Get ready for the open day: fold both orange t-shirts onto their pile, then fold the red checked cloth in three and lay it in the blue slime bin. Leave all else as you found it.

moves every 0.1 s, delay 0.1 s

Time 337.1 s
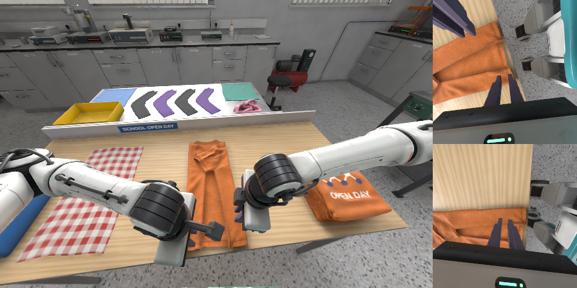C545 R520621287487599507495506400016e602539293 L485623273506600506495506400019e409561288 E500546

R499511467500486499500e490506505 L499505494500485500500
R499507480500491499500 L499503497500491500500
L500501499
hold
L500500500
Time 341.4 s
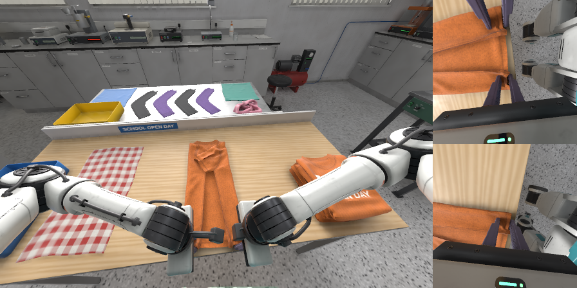C545 R520636276487599506511507401029e597550295 L485636272504600508512507401021e409570284 E500546

R500504498499500500495 L500502499499500500495
hold
R501504498498500500495 L500503499499500500496
hold
R501505498499500500495 L500503499500500500497
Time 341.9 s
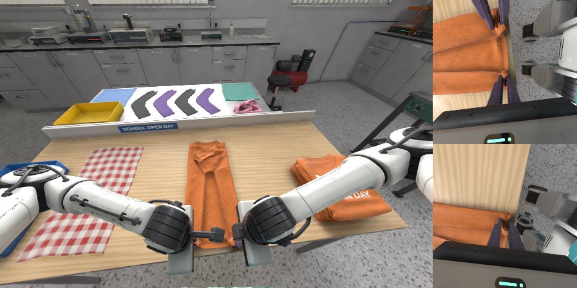C545 R520636276487599506511507401017e597550294 L485636272504600507512507401011e409570284 E500546

L500502499
R501505497499500500496 L500502499499500500497
R501504497 L500503499
R501504497498500500497
hold
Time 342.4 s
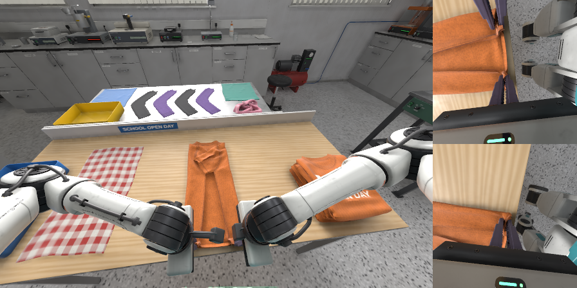C545 R520636276487599506511508401010e597550294 L485636272504600507512507401006e409570284 E500546

R501505498498500499497
hold
R501504498499500500500
hold
hold
